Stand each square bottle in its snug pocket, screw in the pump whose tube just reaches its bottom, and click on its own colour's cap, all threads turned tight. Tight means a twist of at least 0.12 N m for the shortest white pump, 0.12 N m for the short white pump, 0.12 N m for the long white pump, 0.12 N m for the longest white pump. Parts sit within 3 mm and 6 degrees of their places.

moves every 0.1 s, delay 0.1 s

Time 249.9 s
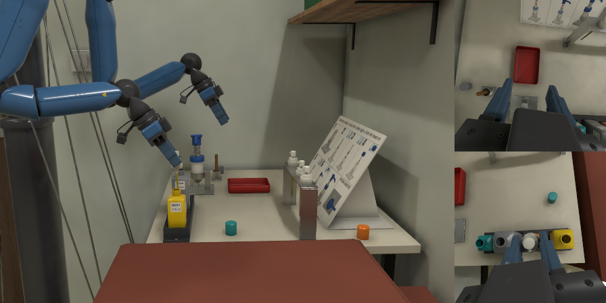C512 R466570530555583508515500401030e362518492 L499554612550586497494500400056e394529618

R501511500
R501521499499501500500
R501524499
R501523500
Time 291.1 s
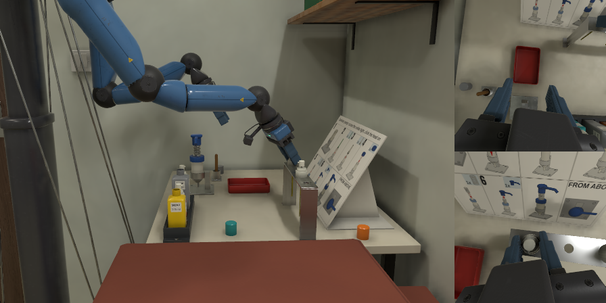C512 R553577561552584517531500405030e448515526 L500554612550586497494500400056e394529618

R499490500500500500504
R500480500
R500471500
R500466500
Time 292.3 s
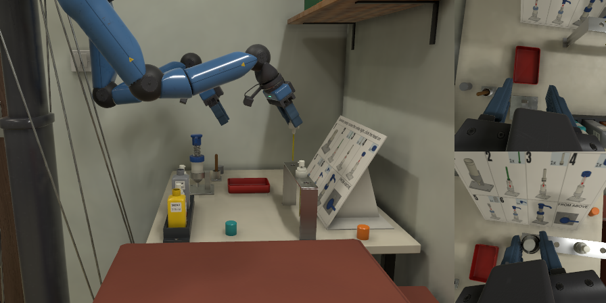C512 R553548561552584517531500405030e448515526 L500554612550586497494500400056e394529618

R485498491500503500500
R470495482500505500500
R460494477500505500500
R455493474500505500500
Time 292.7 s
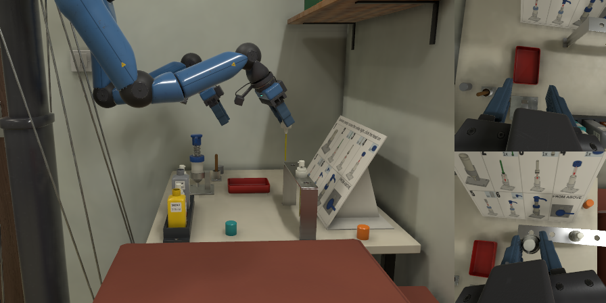C512 R544547556553584515527500404030e442519524 L500554612550586497494500400056e394529618

R453494472500505500500
R453495473499505500500
R453497473499505500500
R454498473500505501500
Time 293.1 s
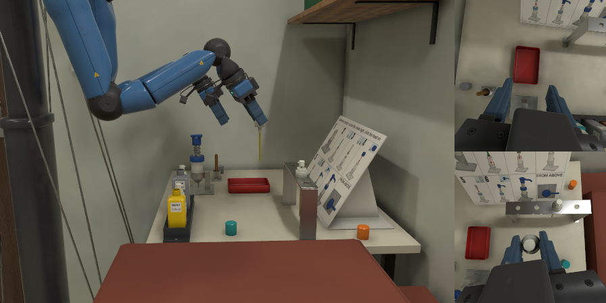C512 R521544542554583510519500402030e419528515 L500554612550586497494500400056e394529618

R454499473500505501500
R453501472500506500500
R452502472500506500500
R453503473500505500500
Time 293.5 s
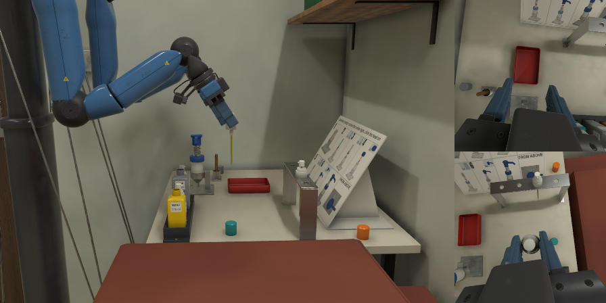C512 R502544532554584507512500401030e403529511 L500554612550586497494500400056e394529618

R453505473499505500500
R454507473499505500500
R454510473500505500500
R457514475500505500500
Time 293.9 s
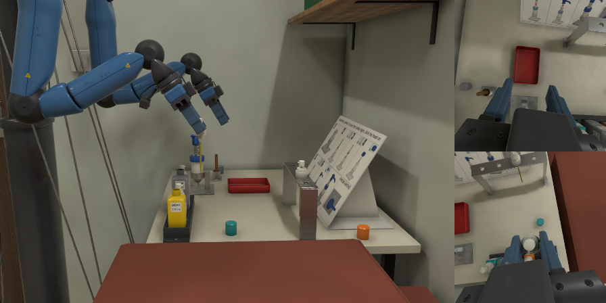C512 R479547518555584502503500400030e372525505 L500554612550586497494500400056e394529618

R466521481500505500500
R478527487499505500500
R490531493
R498533498500501500500
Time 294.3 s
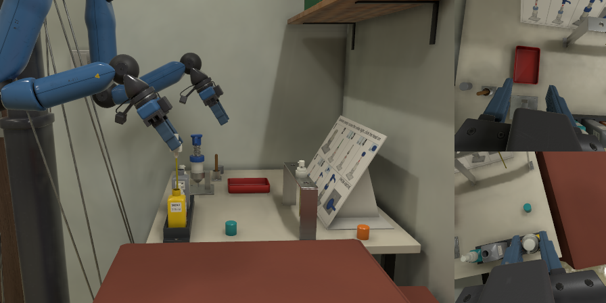C512 R468557512555584498497500400030e358519506 L499554612550586497494500400056e394529618

R500533500
R500532500
R500529500
R499524500
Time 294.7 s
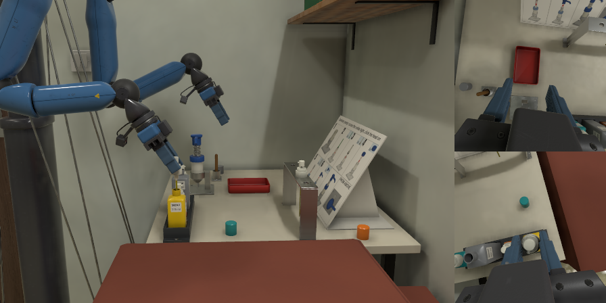C512 R468572512555584498497500400030e357518506 L500554612550586497494500400056e394529618

R499514500
hold
hold
hold
hold
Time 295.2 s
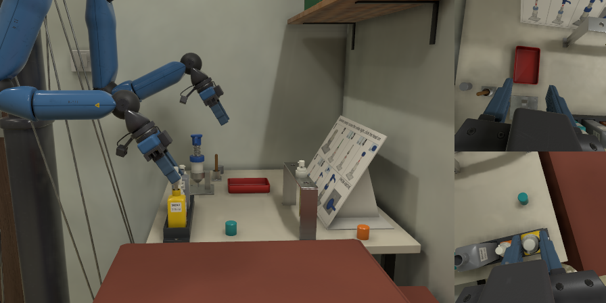C512 R468577512555584498497500400030e357518506 L500554612550586497494500400056e394529618

hold
R500508501500500501500
R501515502
R501515501
R500512500500500500511
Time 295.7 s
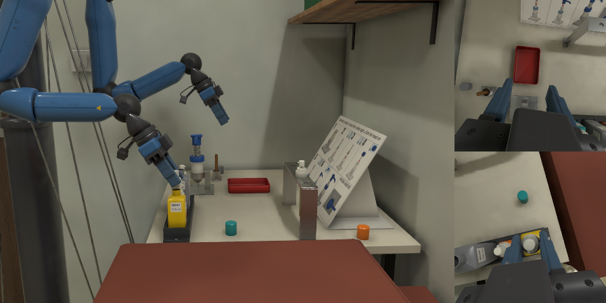C512 R468580512554584498497500400030e358519506 L499554612550586497494500400056e394529618

hold
R499501500
hold
hold
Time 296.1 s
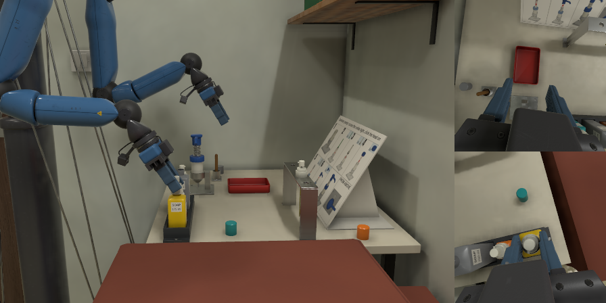C512 R468583512554584498497500400036e359519506 L500554612550586497494500400056e394529618

R500500500
R500500500500500501500
R499501500500500508500
R499502500501500515500
